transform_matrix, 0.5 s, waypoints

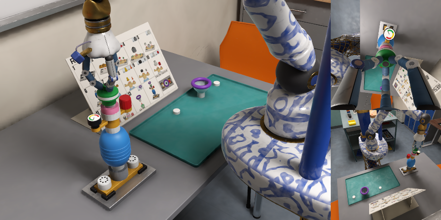R 428 329 347, 0 0 -100, 95 -31 0, 16, tips 0 -16 146, 13 8 146, -14 8 146. Base. Camera -248 896 833, 54 -64 -55, -78 -63 -3
matrix: 0.311 0.950 -0.003 0.428 0.950 -0.311 0.001 0.329 0.000 -0.003 -1.000 0.347; gripper: 0.016; thumb: 0.000 -0.016 0.146; index: 0.013 0.008 0.146; middle: -0.014 0.008 0.146
base: 0.000 0.000 0.000

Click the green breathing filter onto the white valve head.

matrix: 0.311 0.951 -0.001 0.428 0.951 -0.311 0.003 0.329 0.003 -0.002 -1.000 0.341; gripper: 0.001; thumb: 0.000 0.002 0.137; index: -0.009 -0.004 0.132; middle: 0.008 -0.005 0.132
